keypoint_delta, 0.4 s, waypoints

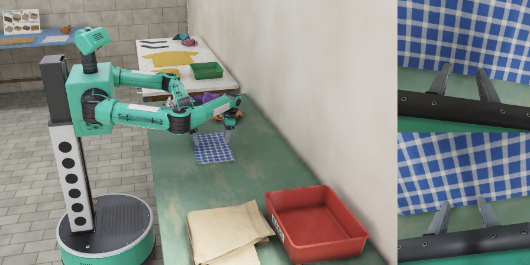R 116 917 1767, -14 99 -3, -13 1 99, 46. L -39 917 1749, 24 97 3, 13 0 -99, 45. Base. Camera 968, -1 45 89, 100 3 0

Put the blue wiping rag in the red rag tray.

R499535503 L502534498499501500499501500 B500500500
